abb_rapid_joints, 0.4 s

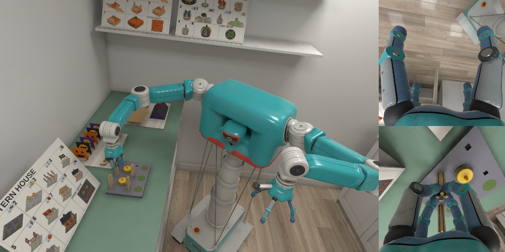R joints 68 55 -63 71 -94 88 82, 545 -357 93, -4 1 -100, -59 80 3, 7, tips 0 -10 121, 10 0 122, 0 10 122, -10 0 121. L joints 79 83 -58 118 -74 97 -35, 382 328 265, 0 0 -100, 0 -100 0, 126, tips 0 73 123, 73 0 123, 0 -73 123, -73 0 123. Torso joints 455. Base. Camera 996 384 934, -66 -48 -58, -64 76 10
T_ROB_R: MoveAbsJ [67.6,55.4,-63.4,71.2,-94.3,88.4,81.8], vmax, fine, tool0;
T_ROB_R: g_MoveTo 6.8;
T_ROB_R: Set_thumb [0.0,-10.2,121.1];
T_ROB_R: Set_index [9.7,0.0,122.5];
T_ROB_R: Set_middle [0.0,9.9,122.0];
T_ROB_R: Set_ring [-10.5,0.0,121.2];
T_ROB_L: MoveAbsJ [79.1,82.9,-57.6,117.8,-73.6,97.4,-35.2], vmax, fine, tool0;
T_ROB_L: g_MoveTo 126.1;
T_ROB_L: Set_thumb [0.0,72.7,123.1];
T_ROB_L: Set_index [72.8,0.0,123.1];
T_ROB_L: Set_middle [0.0,-72.8,123.1];
T_ROB_L: Set_ring [-72.8,0.0,123.1];
Set_torso [455.1];
Set_base [0.0,0.0,0.0];

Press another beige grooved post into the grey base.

T_ROB_R: MoveAbsJ [68.1,55.7,-63.4,71.6,-93.9,89.2,81.9], vmax, fine, tool0;
T_ROB_R: g_MoveTo 13.1;
T_ROB_R: Set_thumb [0.0,-14.1,121.6];
T_ROB_R: Set_index [13.6,0.0,122.7];
T_ROB_R: Set_middle [0.0,13.8,122.3];
T_ROB_R: Set_ring [-14.2,0.0,121.5];
T_ROB_L: MoveAbsJ [79.2,82.9,-57.5,117.7,-73.6,97.5,-35.2], vmax, fine, tool0;
